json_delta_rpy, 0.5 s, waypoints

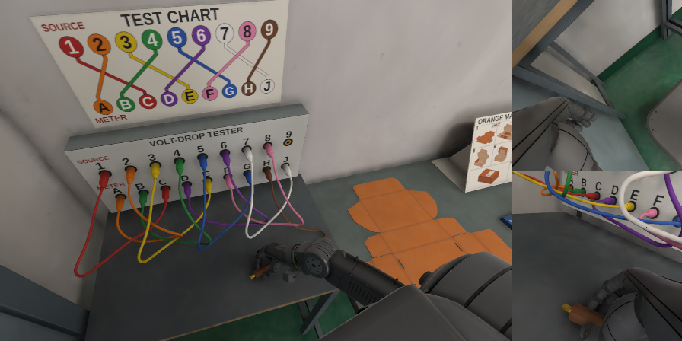R 353 -168 878, -6 46 -88, 99 13 0, 16, tips 13 26 104, 19 54 105, 5 54 104, -9 33 52, -17 33 47. L 123 222 793, -34 7 -94, -94 4 34, 81, tips 13 10 103, 18 -89 104, 3 -90 105, -11 -90 102, -24 -88 86. Base. Head -26 47. Camera 122 -35 1573, 61 -30 -73, -43 -90 0

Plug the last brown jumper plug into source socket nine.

{"right": {"position": {"x": -0.7, "y": -0.7, "z": 31.5}, "grip": 0.01, "thumb": {"thumb_x": 1.0, "thumb_y": 7.7, "thumb_z": -2.1}, "index": {"index_x": -0.6, "index_y": -4.5, "index_z": -1.6}, "middle": {"middle_x": -0.1, "middle_y": -3.3, "middle_z": -1.5}, "ring": {"ring_x": 0.1, "ring_y": 0.3, "ring_z": -3.4}, "little": {"little_x": 0.0, "little_y": 0.0, "little_z": -2.0}}, "left": {"position": {"x": -0.5, "y": -0.2, "z": 0.1}, "rotation": {"roll": 0.0, "pitch": 0.1, "yaw": 0.0}, "thumb": {"thumb_x": 0.1, "thumb_y": 0.0, "thumb_z": 0.0}}, "base": {"forward": 0.6, "left": -0.1, "turn_left": 0.0}}
